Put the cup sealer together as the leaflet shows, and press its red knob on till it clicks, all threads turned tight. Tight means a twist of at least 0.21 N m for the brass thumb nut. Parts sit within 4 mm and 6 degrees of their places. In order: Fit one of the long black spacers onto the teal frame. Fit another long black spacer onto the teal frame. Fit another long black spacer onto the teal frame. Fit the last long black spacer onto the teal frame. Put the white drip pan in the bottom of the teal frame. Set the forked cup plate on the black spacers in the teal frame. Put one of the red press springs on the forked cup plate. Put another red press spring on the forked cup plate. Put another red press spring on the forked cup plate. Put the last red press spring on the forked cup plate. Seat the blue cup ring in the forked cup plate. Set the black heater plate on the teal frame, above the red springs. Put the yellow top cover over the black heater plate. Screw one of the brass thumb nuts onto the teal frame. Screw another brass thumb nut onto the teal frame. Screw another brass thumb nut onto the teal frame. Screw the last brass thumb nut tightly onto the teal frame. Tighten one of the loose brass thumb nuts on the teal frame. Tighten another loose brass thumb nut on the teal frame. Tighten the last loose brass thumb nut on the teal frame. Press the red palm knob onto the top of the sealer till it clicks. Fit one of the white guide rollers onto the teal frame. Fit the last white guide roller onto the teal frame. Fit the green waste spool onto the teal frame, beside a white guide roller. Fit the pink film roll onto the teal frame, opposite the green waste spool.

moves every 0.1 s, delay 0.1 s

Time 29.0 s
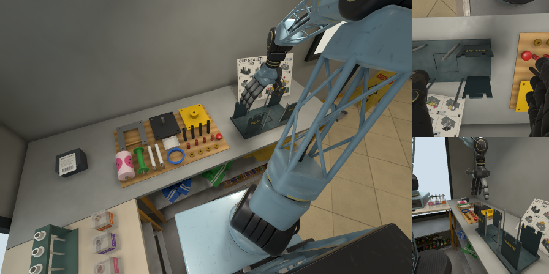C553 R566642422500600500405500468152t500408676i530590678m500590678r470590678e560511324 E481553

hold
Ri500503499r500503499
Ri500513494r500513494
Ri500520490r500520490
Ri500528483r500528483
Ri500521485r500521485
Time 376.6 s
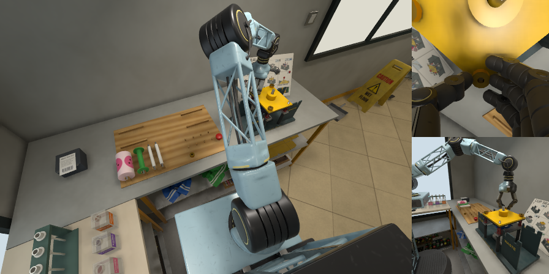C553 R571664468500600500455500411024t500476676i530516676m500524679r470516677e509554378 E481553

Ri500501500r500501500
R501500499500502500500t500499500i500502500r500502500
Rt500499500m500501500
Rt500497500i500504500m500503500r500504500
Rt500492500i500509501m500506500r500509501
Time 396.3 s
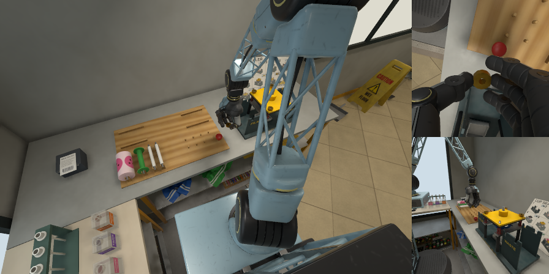C553 R532673409500600499434500575023t500478674i530516676m500525678r470516676e541514336 E481553

R539485518500474500500
R540485519500474501500
R539486518500473501500
R540486518500473500500
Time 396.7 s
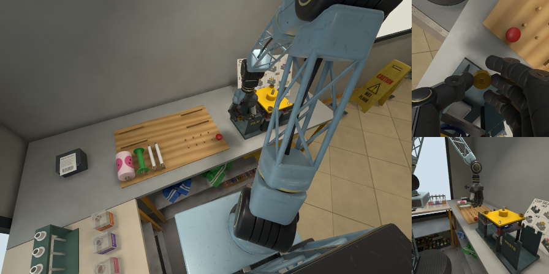C553 R548666416499600499411500545023t500478674i530516676m500525678r470516676e552515336 E481553

R539485518500473500500
R539485518500473500500
R540486518500473500500
R540486519500473500500
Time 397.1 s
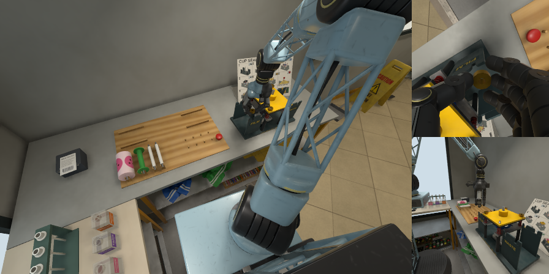C553 R564660423499600498400500508023t500478674i530516676m500525678r470516676e561517336 E481553

R539485519500473501500
R540485518500474501500
R540485518501474500500
R539486518501473500500
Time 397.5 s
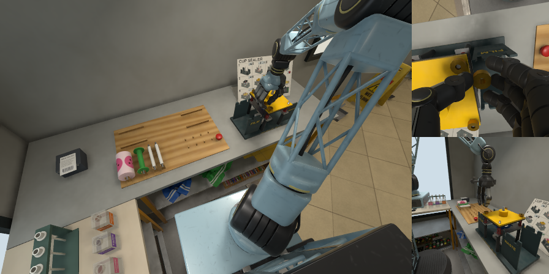C553 R581654431499600498405498470023t500478674i530516676m500525678r470516676e572521337 E481553

R539486518500473500500
R540486518500473500500
R540485518501473501500
R539486518501474501500
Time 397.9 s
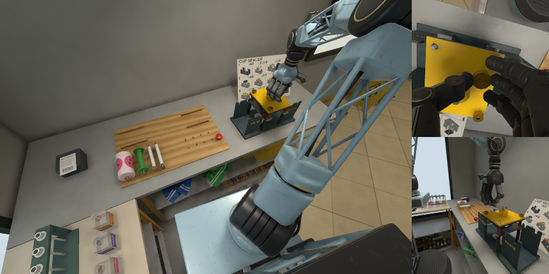C553 R597648438499600498423498436023t500478674i530516676m500525678r470516676e582526338 E481553

R537489517500475500500
R533495516500477500500
R525507512501482500500
R519518508501487500500e520518507
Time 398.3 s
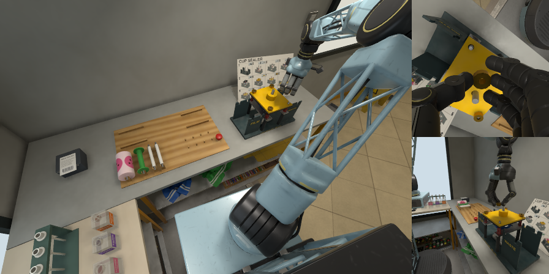C553 R611646444499600498448497415023t500478674i530516676m500525678r470516676e592533341 E481553

R510526505500493500500
R504528503500497500500
R500523500
R499514499
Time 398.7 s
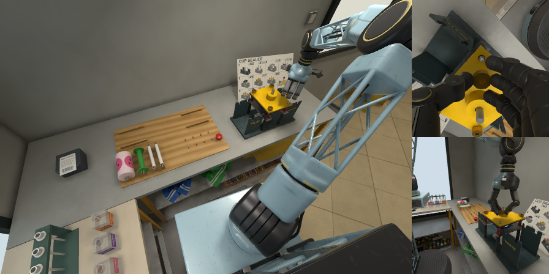C553 R614657446499600497454497411023t500478674i530516676m500525678r470516676e597539344 E481553

hold
R500501500
hold
hold
hold
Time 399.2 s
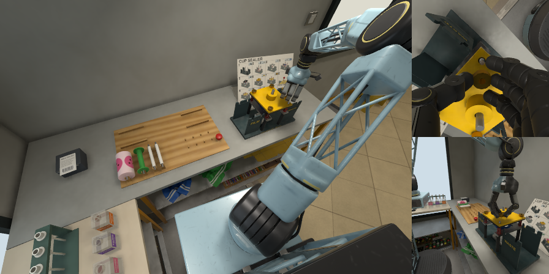C553 R614658446499600498454497411023t500478674i530516676m500525678r470516676e597539345 E481553

R505502497
R510504494500500501500
R511507494
R507507496499500501500
R503505498
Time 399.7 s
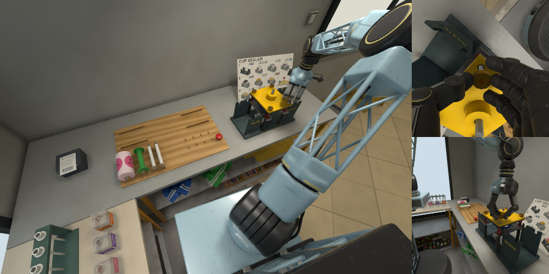C553 R617660444498600498454497411023t500478674i530516676m500525678r470516676e599541344 E481553

Rt500506499m500487496
hold
hold
hold
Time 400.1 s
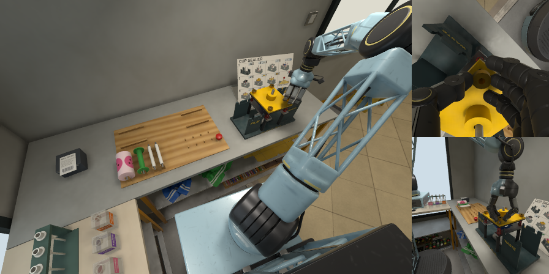C553 R618661444498600497454496411023t500477675i530516676m500524678r470516676e599541344 E481553

R500501500
R500503500
R499504500
R499504500
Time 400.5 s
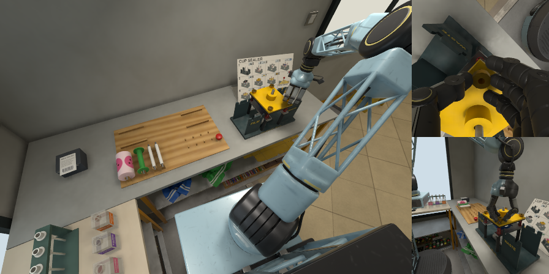C553 R618662444498600497454496411023t500477675i530516676m500524678r470516676e600541345 E481553

R499503500
R500504500
R500504500
R500504500
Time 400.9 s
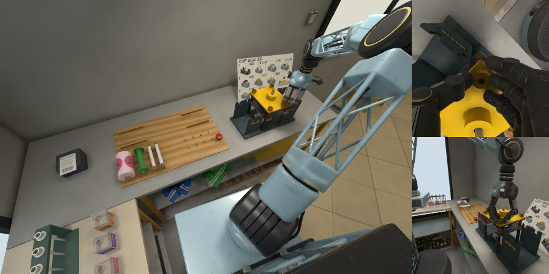C553 R618664444498600497454496411023t500477675i530516676m500524678r470516676e600542345 E481553

R500499500
hold
hold
Rt500508498i500499500r500499500
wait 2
R499500499502500499500
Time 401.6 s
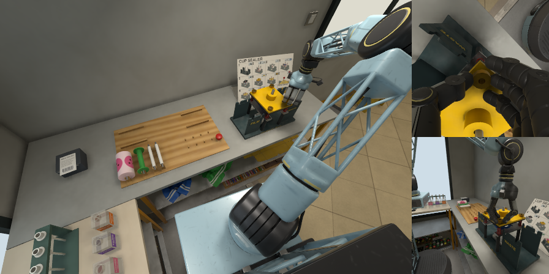C553 R618664444498600497454496411023t500478676i530515676m500524678r470516676e600542345 E481553

R498500498503502498500
R498500498502511498500i500499500m500486495r500499500
R499500499501523499500
R499500499500536499500
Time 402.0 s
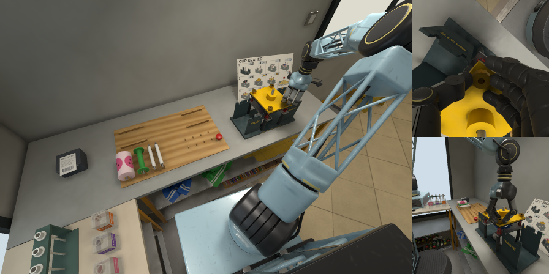C553 R617664443500600500441500420023t500477676i530514676m500523678r470515676e597539344 E481553

R499500499500544500500
R499500499500549500500m500488496
R499500499500550500500
R499500499499550500500m500489497
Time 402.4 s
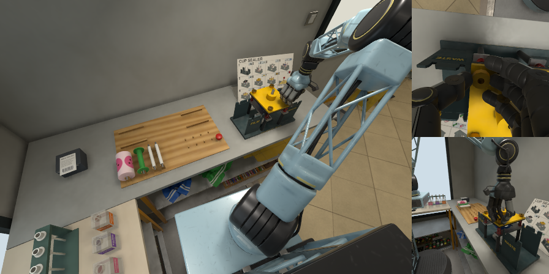C553 R617664443500600501404500473023t500477676i530514676m500523678r470515676e590536347 E481553

R499500500499549500500
R499500500500549500500r500501501
R499500500500549499500t500508498
R499500500500550500500
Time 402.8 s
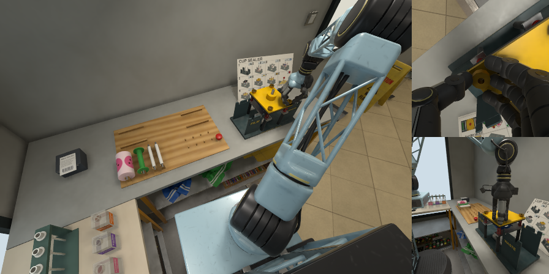C553 R617664443500600500409500542023t500477676i530514676m500523678r470516677e582535351 E481553

R499500500499550500500t500507498i500501501m500490497
R500500500500549500500t500507498m500491498
R500500500500549499500t500506498i500502501m500492498r500501500
R500500500500549499500t500505498
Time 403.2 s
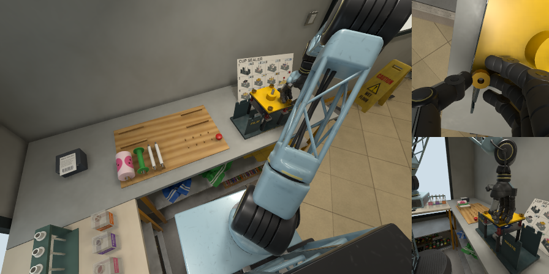C553 R617664443500600500458500591023t500477676i530515677m500523678r470516677e575534355 E481553

R500501500500549500500t500504498i500502500m500493498r500502500
R500500500500549500500
R500500500500550500500t500506498m500493498
R500500500500550500500t500509497i500498499m500491497r500498499
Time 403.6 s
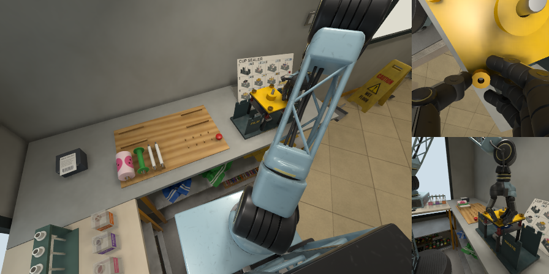C553 R617664443500600500527500596023t500476676i530517677m500523678r470518677e567534358 E481553

R500500500500549499500t500511496i500497499m500490497r500497499
R500500500499549499500
R500500500500549499500
R501500500500549500500
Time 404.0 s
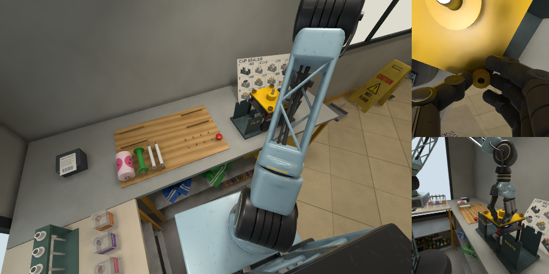C553 R617664443500600500583500555023t500477676i530514676m500523678r470515676e560536362 E481553

R501499500500549500500
R501500500500550500500
R501499500500550499500
R502499499500549499500
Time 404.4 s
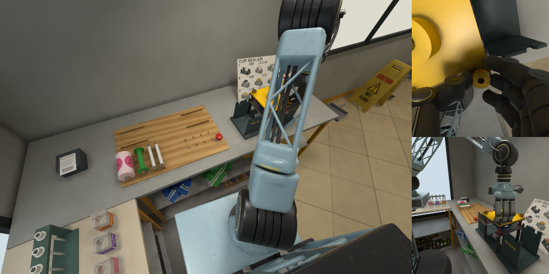C553 R617664443500600500599500488023t500477676i530514676m500523678r470515676e553538366 E481553

R502499500500549499500
R502499499500549500500
R502499499500550500500m500490497
R501499499500550500500
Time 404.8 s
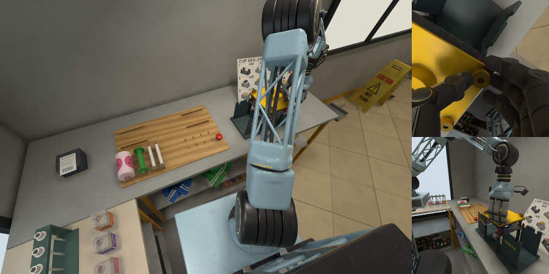C553 R617664443500600501568501426023t500477676i530514676m500523678r470515676e546541371 E481553

R501499499500549499500
R502499498499549499500
R501499498499549500500
R501499498500550500500
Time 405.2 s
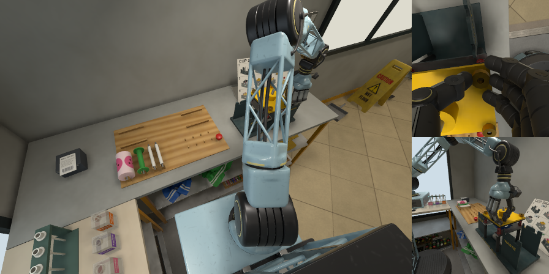C553 R617664443500600500504500400023t500477676i530514676m500523678r470515676e538546375 E481553

R501499498500550499500
R501499498500545499500
R501499498500537500500
R501499498500528500500t500505498m500495498
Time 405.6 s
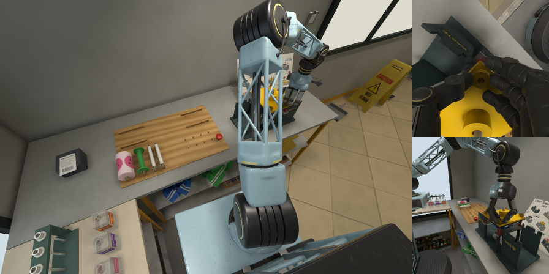C553 R617664443500600500444500417023t500477676i530514676m500523679r470515676e532550379 E481553

R501499498500520500500t500499500m500499500
R500499498500512500500i500501500m500501500r500501500
Rt500499500
Rt500499500i500502500m500501500r500502500
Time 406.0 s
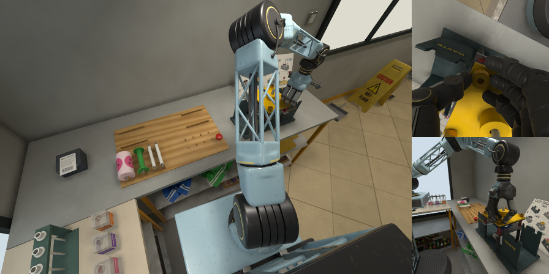C553 R617664443500600501429500430026t500475676i530515676m500524679r470515676e531552380 E481553

Ri500502500m500501500r500502500
Rt500495499i500506500m500505499r500506500
Rt500492499i500511501m500505499r500510501
Rt500493500i500511502r500510502
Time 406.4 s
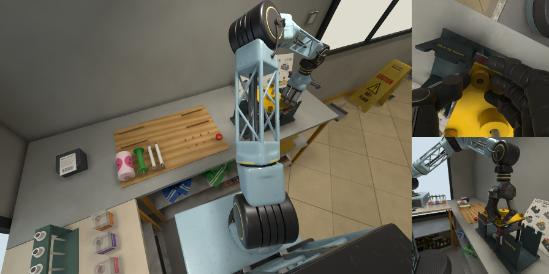C553 R617664443500600500429500430033t500471675i530521676m500528678r470521676e531552380 E481553

Rt500497500m500501500
R500500500500495500500i500504501r500504501
R500500500500484500500t500501500
R500500500500471500500
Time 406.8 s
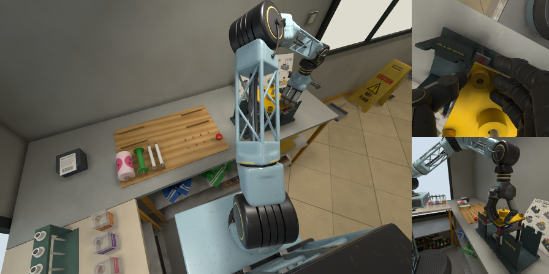C553 R617664443500600500436500423038t500468676i530528678m500529678r470528678e532551379 E481553

R500500500500460500500r500501500
R500499500500454500500
R500499500500452500500
R500499500500451501500
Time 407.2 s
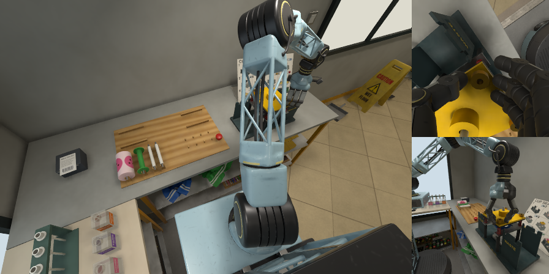C553 R617664443500600500492500400037t500468676i530528678m500529678r470529678e537546376 E481553

R500500500500451501500
R500500500500451500500
R499500500500451500500
R499499500500451500500
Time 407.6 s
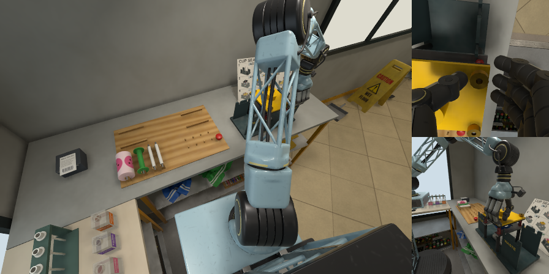C553 R617664443500600500559500419037t500468676i530528678m500529678r470529678e545541371 E481553

R500500499500451501500
R500500500500451501500
R500500500500451500500
R500500500500451500500
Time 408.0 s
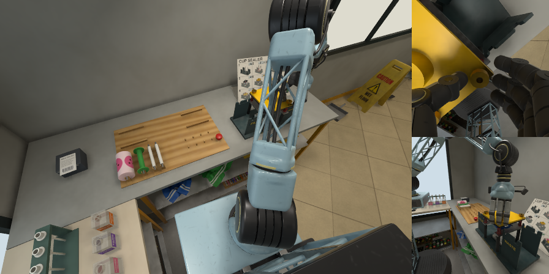C553 R617664443500600500597500476037t500468676i530528678m500529678r470529678e552538367 E481553

R500500500500451501500
R500499500500451501500
R500500500500451500500
R499500500500451500500
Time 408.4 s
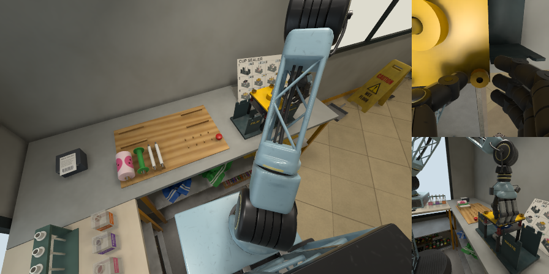C553 R617664443500600500589500545037t500468676i530528678m500529678r470529678e559536363 E481553

R500500500500451501500
R500499500500451501500
R500499499500450501500
R499500500500450500500
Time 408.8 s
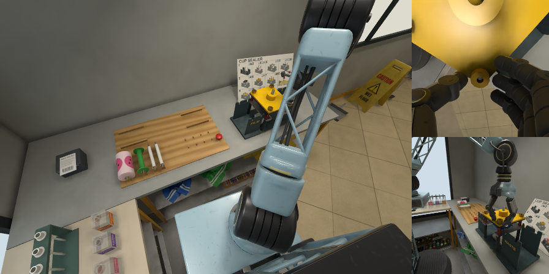C553 R617664443500600500538500592037t500468676i530528678m500529678r470529678e567535359 E481553

R500501500500451500500
R500500500500451501500
R500499500500451501500
R501499500500451500500
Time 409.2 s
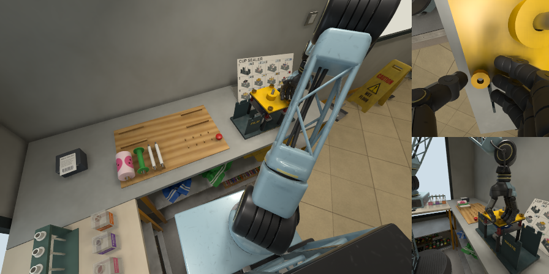C553 R617664443500600500469500595037t500468676i530528678m500529678r470529678e574534355 E481553

R500501500500451500500
R499501500500451501500
R500500499500451501500
R500499500500451500500
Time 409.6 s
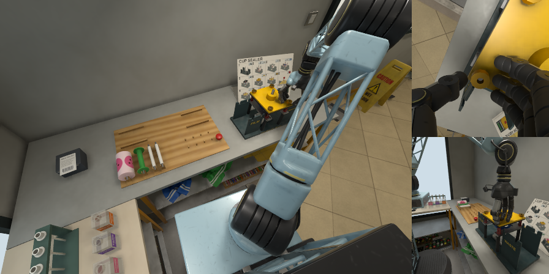C553 R617664443500600500415500553037t500468676i530528678m500529678r470529678e581535352 E481553

R500500500500451500500
R500500500500451500500
R500500500500451501500
R499499500500451501500
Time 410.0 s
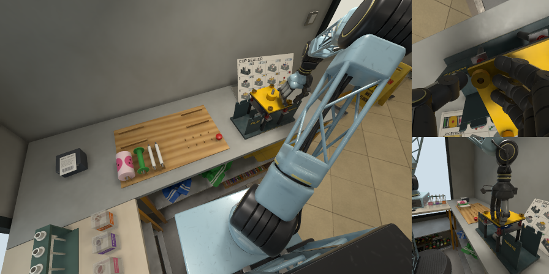C553 R617664443500600500401500485037t500468676i530528678m500529678r470529678e588536348 E481553

R500500500500451500500
R500500500501451500500
R500500500501458501500
R500499500500467501500i500499500m500499500r500499500
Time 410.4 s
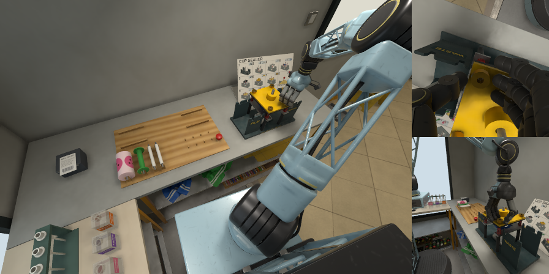C553 R617664443500600500432500427037t500468676i530528678m500529678r470529678e596538345 E481553

R500501500500476500500t500504500i500496500m500495500r500495500
R499502500500483500500t500508500i500492500m500492500r500492500
R499501500500491500500t500510500i500496500m500494500r500495500
R500500500t500504500i500495500m500495500r500495500
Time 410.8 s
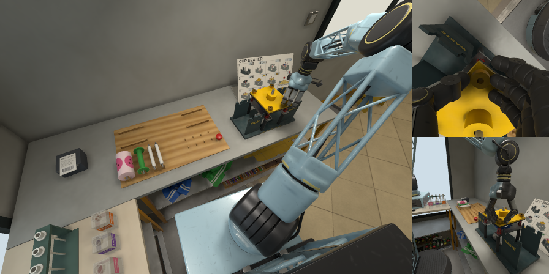C553 R617664443500600500454500411026t500474676i530523678m500524678r470523678e598540344 E481553

Rt500499500i500495500m500501500r500495500
Rt500503499i500499500m500497499r500499500
R500500500500501500500t500507498i500499499m500495498r500499499
R500500500500510500500t500510497i500498499m500494498r500498499
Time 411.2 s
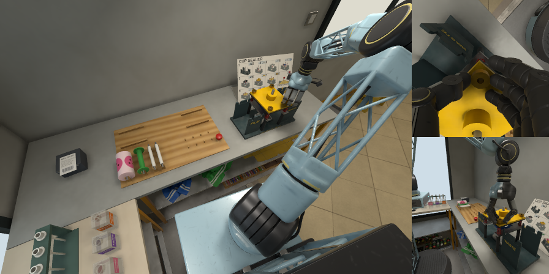C553 R617664443500600500453500411026t500475676i530520678m500524678r470520678e598540344 E481553

R500500499500522500500m500494498
R500500499500535500500t500509497i500497499m500492498r500497499
R499500499500544500500
R499499499500548500500
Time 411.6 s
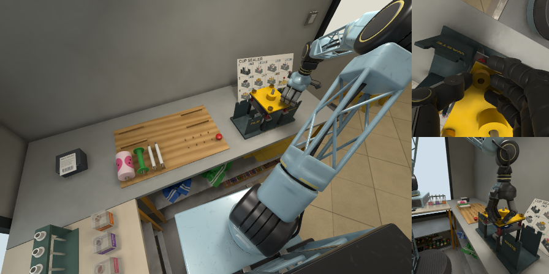C553 R617664443500600500420500440023t500477675i530517677m500523678r470517677e594538346 E481553

R500499499500550499500
R500500499499550499500
R499500499499550500500
R499500499500549500500
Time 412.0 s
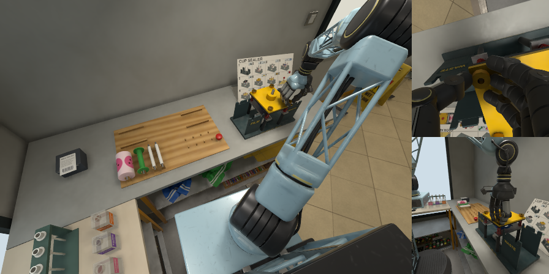C553 R618664443500600500400500507023t500477675i530517676m500523678r470517677e586536350 E481553

R499499499500549500500
R499499500500549499500
R499500500500550499500
R499500500500550500500
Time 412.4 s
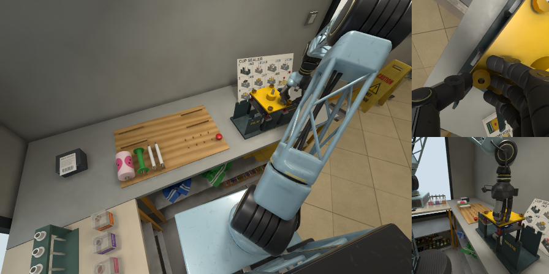C553 R617664443500600500428500570023t500477675i530517676m500524678r470517676e578535353 E481553

R499500500500549500500
R500500500500549500500m500492498
R500499500500549499500
R500499501499549499500
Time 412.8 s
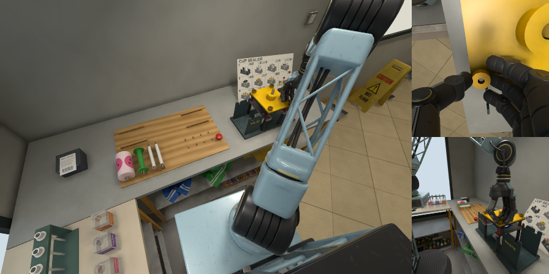C553 R617664443500600501491499600023t500477675i530517676m500524678r470517676e571534357 E481553

R500500501499549500500
R500500501500550500500
R500499500500550499500
R500499500500549499500
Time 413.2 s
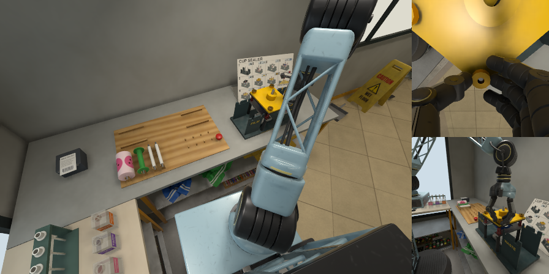C553 R617664443500600500558500582023t500477675i530517676m500523678r470517676e564535361 E481553

R501499500500549499500
R501499500500549500500
R501499500500549500500e486504508
R501499500500549499500
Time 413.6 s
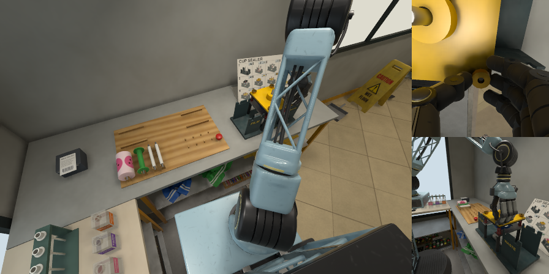C553 R617664443499600500597500525023t500477675i530517676m500523678r470517676e557537364 E481553

R501499500500550499500
R501500500500550499500
R502499500500549500500r500499500
R501499500500549500500
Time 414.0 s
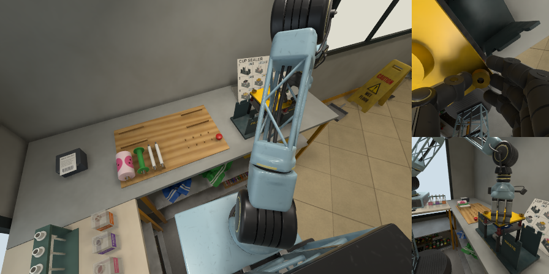C553 R617664443500600500590500456023t500476675i530517676m500523678r470517676e550539368 E481553

R501499499500549500500
R502499499500550499500
R502499499500550499500i500499500
R501499499499549500500t500509497
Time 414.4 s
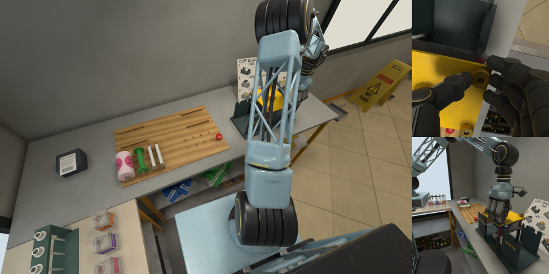C553 R617664443500600501539500408023t500476675i530517676m500523678r470516676e542543373 E481553

R502499499500549500500
R502499498500549499500
R501499498500550499500m500492497
R501499498500546500500
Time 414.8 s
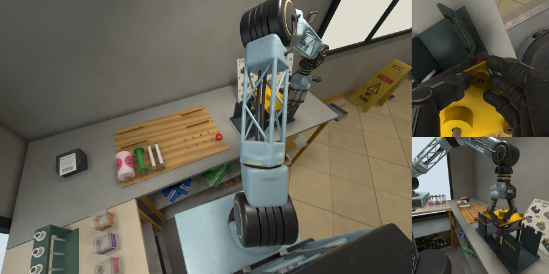C553 R617664443500600501471501404023t500477675i530516676m500523678r470516676e535548377 E481553

R501499498500538500500
R501499498499529500500t500505499m500495499
R501499498499520500500t500501500m500499500
R501499498500513500500t500499500i500501500m500501500r500501500
